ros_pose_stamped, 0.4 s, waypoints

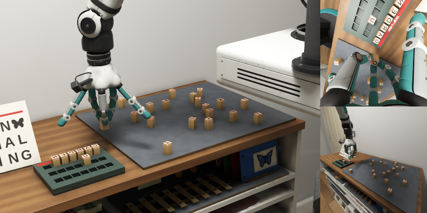R 521 278 956, 1 -1 -100, 86 -50 1, 17, tips 0 -16 147, 108 -34 134, 10 14 147, -9 12 147, -109 -35 133. Base. Camera -535 853 1444, 76 -54 -36, -59 -80 -4
pose: {position: {x: 0.5207, y: 0.2782, z: 0.9562}, orientation: {x: 0.867, y: 0.499, z: 0.000, w: 0.005}}
gripper: {position: 0.0165}
thumb: {thumb_x: 0.0000, thumb_y: -0.0158, thumb_z: 0.1473}
index: {index_x: 0.1082, index_y: -0.0345, index_z: 0.1336}
middle: {middle_x: 0.0102, middle_y: 0.0143, middle_z: 0.1471}
ring: {ring_x: -0.0092, ring_y: 0.0124, ring_z: 0.1473}
little: {little_x: -0.1091, little_y: -0.0353, little_z: 0.1327}
base: {forward: 0.0000, left: 0.0000, turn_left: 0.000}

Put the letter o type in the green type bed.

pose: {position: {x: 0.4770, y: 0.3386, z: 0.9360}, orientation: {x: 0.858, y: 0.514, z: -0.003, w: -0.001}}
gripper: {position: 0.0126}
thumb: {thumb_x: 0.0000, thumb_y: -0.0140, thumb_z: 0.1464}
index: {index_x: 0.1119, index_y: -0.0360, index_z: 0.1299}
middle: {middle_x: 0.0087, middle_y: 0.0131, middle_z: 0.1461}
ring: {ring_x: -0.0083, ring_y: 0.0112, ring_z: 0.1466}
little: {little_x: -0.1111, little_y: -0.0358, little_z: 0.1307}
